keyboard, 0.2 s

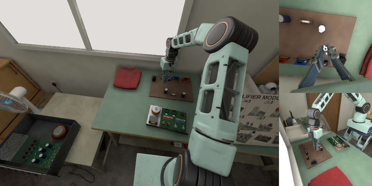R 185 611 612, 0 100 0, -98 0 -21, 12. Base. Camera 697, 0 78 63, 100 0 0

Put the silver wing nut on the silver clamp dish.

> a11 r17 s32 q18 x12
